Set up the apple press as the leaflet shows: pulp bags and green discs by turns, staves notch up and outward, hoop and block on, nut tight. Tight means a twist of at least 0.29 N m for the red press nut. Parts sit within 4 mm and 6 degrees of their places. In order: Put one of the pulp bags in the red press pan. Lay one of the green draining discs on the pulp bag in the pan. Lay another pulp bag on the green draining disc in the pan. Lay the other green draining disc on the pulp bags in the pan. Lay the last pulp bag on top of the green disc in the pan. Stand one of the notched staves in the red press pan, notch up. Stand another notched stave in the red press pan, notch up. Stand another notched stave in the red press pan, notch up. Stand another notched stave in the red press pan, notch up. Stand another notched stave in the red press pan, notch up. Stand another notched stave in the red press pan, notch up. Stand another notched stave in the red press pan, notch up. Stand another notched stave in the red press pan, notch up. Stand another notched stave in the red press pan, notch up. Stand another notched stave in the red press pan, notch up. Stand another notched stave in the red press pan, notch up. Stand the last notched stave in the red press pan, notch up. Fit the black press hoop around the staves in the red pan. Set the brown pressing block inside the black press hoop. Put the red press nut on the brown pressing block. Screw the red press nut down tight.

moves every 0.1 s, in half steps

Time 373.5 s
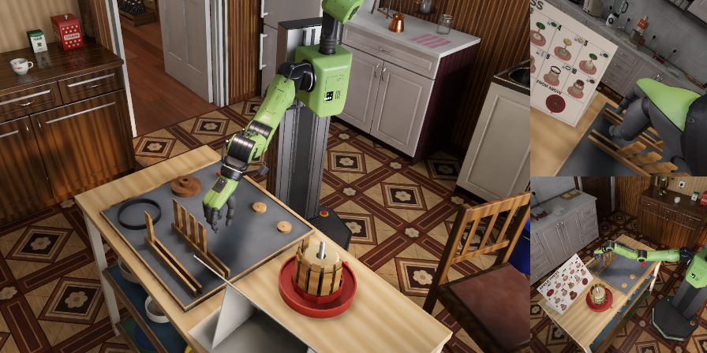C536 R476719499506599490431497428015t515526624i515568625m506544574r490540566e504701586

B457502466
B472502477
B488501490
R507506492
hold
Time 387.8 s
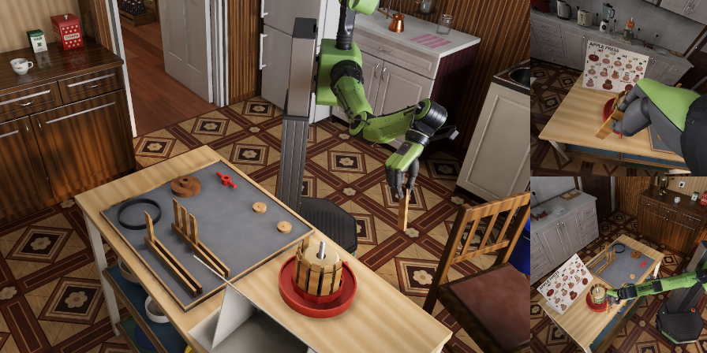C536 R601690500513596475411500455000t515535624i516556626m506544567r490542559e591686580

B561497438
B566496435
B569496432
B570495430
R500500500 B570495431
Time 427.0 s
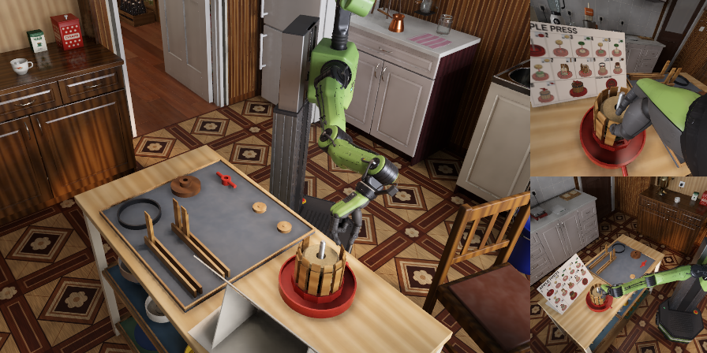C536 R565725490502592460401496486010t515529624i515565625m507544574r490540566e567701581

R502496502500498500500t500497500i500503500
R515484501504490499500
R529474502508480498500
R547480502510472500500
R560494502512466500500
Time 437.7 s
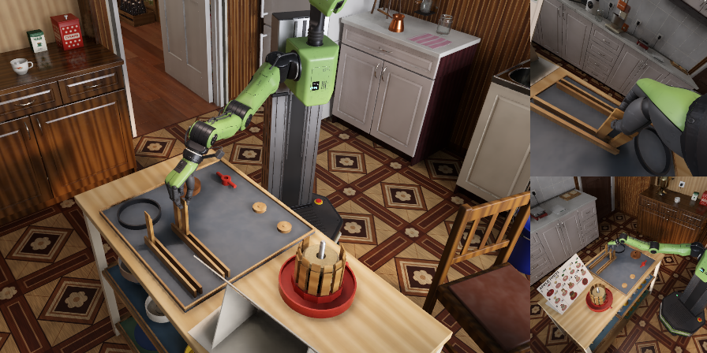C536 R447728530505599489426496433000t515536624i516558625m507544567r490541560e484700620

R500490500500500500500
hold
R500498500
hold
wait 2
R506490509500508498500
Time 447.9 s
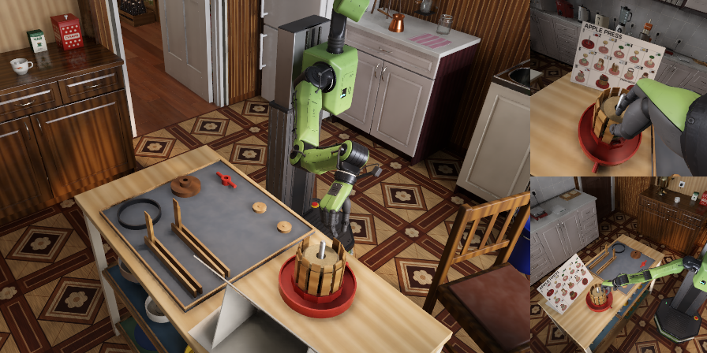C536 R563722498518595474426495433012t515528624i515566625m506543574r490541566e544718584

R544462513508472507500t500497500
R554476515508468511500
R561488516508466511500
R563496518508466511500
R563496519508466511500
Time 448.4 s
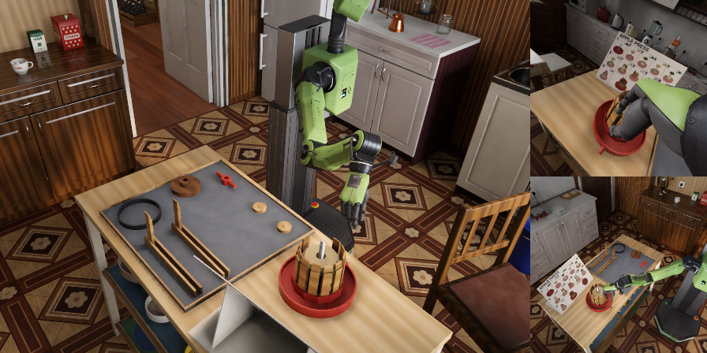C536 R576717502515598485446495416015t515526624i515567625m506543574r490541566e553716583

R562496522506466511500
R562494522506466511500
R559492520504464511500
R559492520504464511500
R558490523504466511500
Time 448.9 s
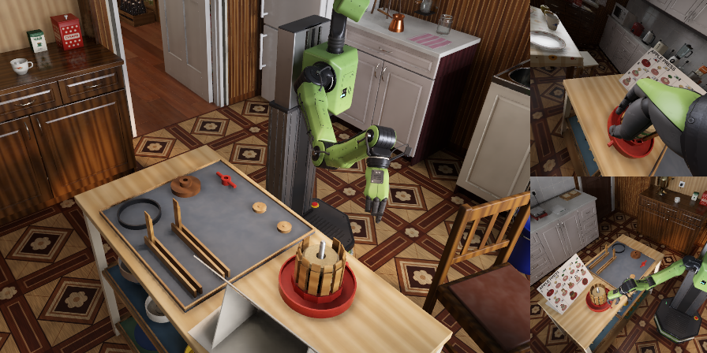C536 R593716509507600494479496402015t515526624i515567625m506543574r490541566e563716584

R558488525502466512500
R556486525502464512500
R556486525500464512500
R554484525500466512500
R553484528500466512500
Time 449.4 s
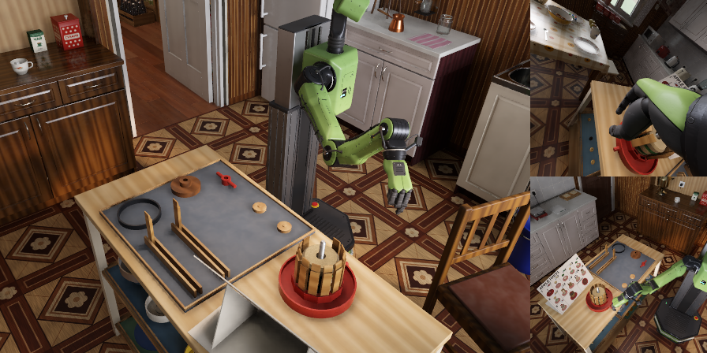C536 R605713515498600496508496400015t515526624i515567625m506543574r490541566e572715585

R550482526498468511500
R543486522498472509500
R532490516499478506500
R518494508501488504500
hold
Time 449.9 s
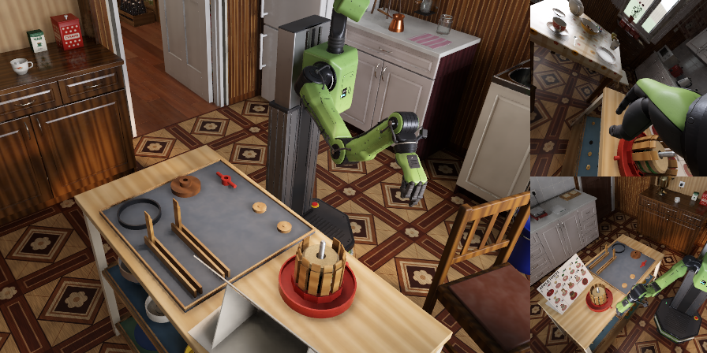C536 R614710520491599494530497405015t515526624i515567625m506543574r490541566e579713587

hold
hold
B501500497
B504500490
B509500478
B515500466
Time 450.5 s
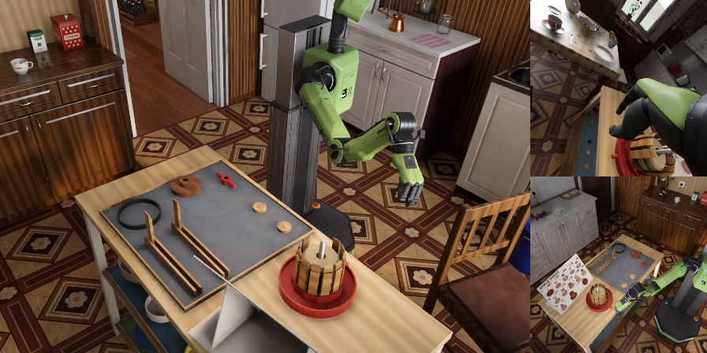C536 R610709517491599494526497404015t515526624i515567625m506543574r490541566e577713585

B520499456
R500500498 B524499446
R498500498 B527499439
B530498432
R498500500500500500500 B532498425
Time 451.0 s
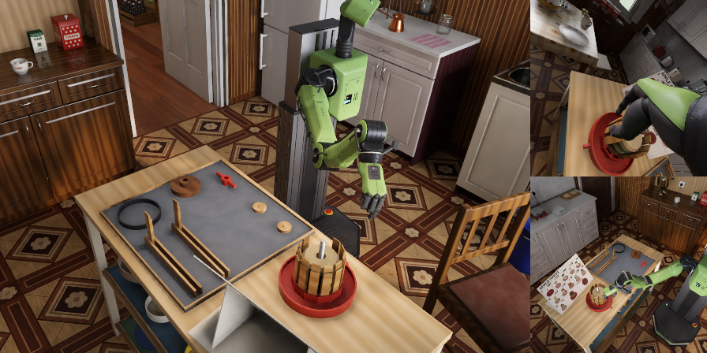C536 R578709503490599496506497400015t515526624i515567625m506543574r490541566e560713576

B534498421
B535497419
B535497418
R498500500 B533497421
B531498427
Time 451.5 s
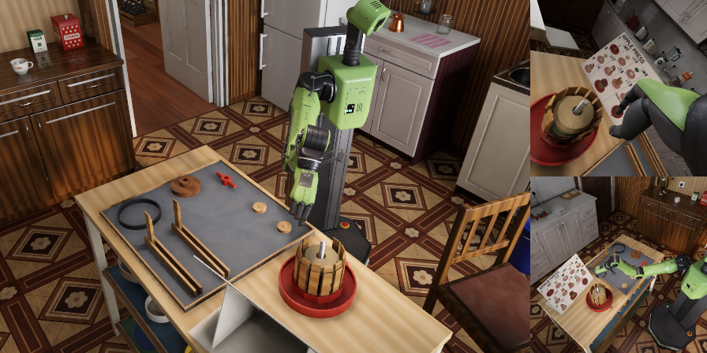C536 R535710495490599499480497402015t515526624i515567625m506543574r490541566e534713570

B530498431
B527498438
B523498446
R500500500 B518499457
R502498502 B514499467
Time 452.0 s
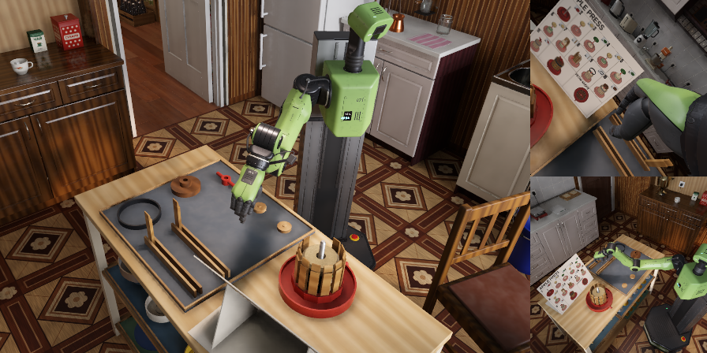C536 R494710497490599502457497410015t515526624i515567625m506543574r490541566e514713570

B509499477
B504499488
R502500500 B501499489
B500499475
R500500502 B499499456
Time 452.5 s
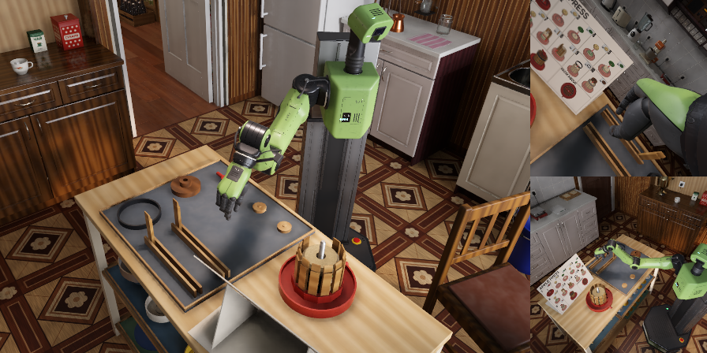C536 R485710501490599502451497413015t515526624i515567625m506543574r490541566e509713573

R495500503 B499499442
B500499433
B500499431
B500499436
B500499447
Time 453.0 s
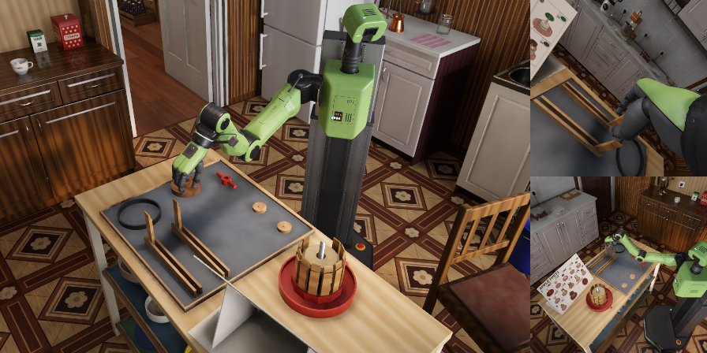C536 R453710526491599504434497425015t515526624i515567625m506543574r490541566e490713593

B500499461
B499499479
R504500497
R505500497
hold
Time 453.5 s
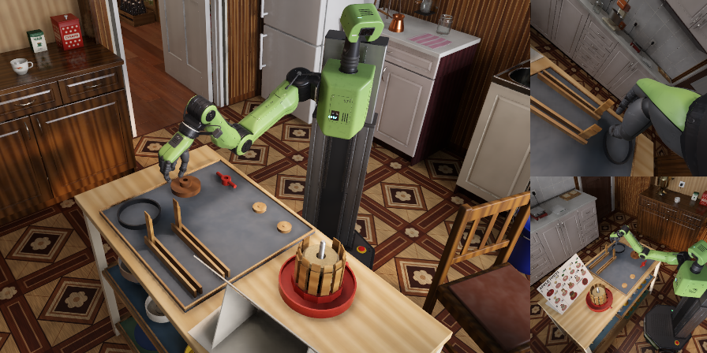C536 R441709539491599505427497431015t515526624i515567625m506543574r490541566e485713600

hold
hold
hold
B500500500
hold
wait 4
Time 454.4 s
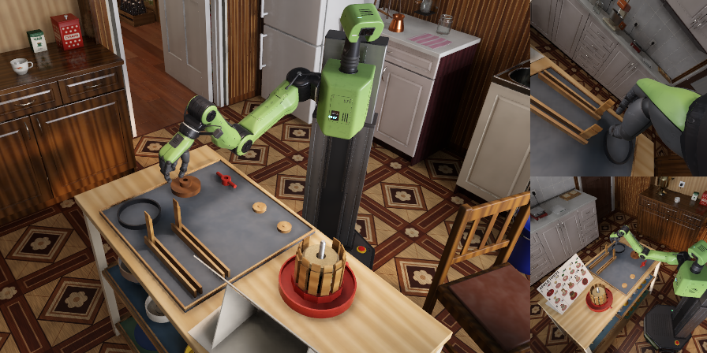C536 R441710539491599505428497431015t515526624i515567625m506543574r490541566e486713600

R500520498500502500500
R497542496
R495558497500504502500
R496560499500504502500
R498560500500504500500
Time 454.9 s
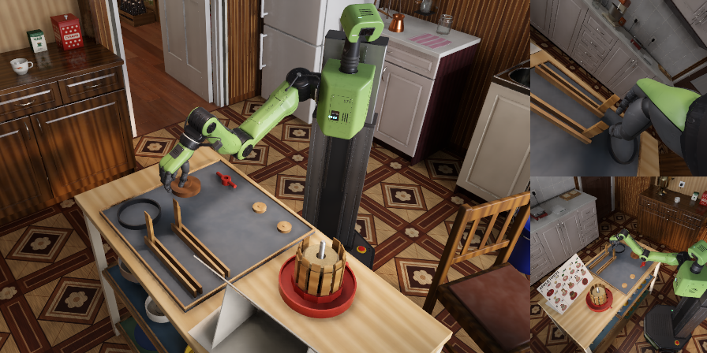C536 R440720538491599505426497433015t515526624i515567625m506543574r490541566e486720603

R500558500500504500500
R500554500
R500550500500502500500
R500544500
R500538500
